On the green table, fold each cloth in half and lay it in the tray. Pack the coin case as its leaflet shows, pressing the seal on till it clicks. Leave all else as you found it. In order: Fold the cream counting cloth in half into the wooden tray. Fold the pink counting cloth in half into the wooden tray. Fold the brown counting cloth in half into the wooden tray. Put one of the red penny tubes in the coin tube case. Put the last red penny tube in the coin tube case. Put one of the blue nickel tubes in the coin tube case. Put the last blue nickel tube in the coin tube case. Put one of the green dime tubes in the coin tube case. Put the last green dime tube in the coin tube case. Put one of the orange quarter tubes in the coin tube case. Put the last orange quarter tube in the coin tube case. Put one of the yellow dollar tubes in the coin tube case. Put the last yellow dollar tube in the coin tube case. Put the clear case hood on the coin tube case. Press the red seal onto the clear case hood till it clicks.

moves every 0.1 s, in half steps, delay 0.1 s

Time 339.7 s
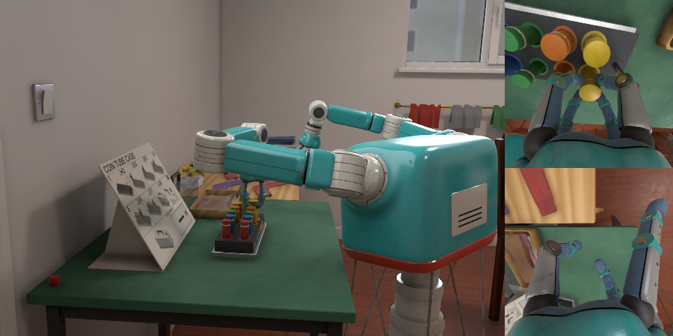C511 R551581706481597515557524422030t500478623i590500614m500522623r404500608e632543689 L501595609500600501428500569024t500520623i518500623m500482623r480500623e478544541

L502506500t499481490i477504487m497521488r527504484
L500506498i477504487m497521488r527504484
L502506498i477504487m497521488r527504484e500500500
L502494498i477504487m497522488r526504485
Li477504487m497522488r526504485
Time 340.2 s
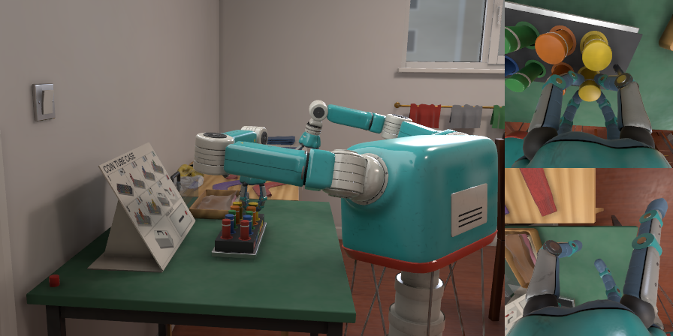C511 R551581706481597515557524422030t500478623i590500614m500522623r404500608e632543689 L502597609500600501428499569024t500519623i518500623m500482623r480500623e478545541

L500496500i477504487m497521488r527504484
Li477504487m497521488r527504484
Li477504487m497521488r527504484
Li477504487m497521489r526504485
L500498498t500486493i482502491m498516492r521502489
Lt500495498i494501498m499506498r507501497
Lt500501500i501500500m500499500r499500500
Lt500502500i502500500m500498500r498500500
Lt500503500i503500500m500497500r497500500
Lt500504500i504500500m500496500r497500500
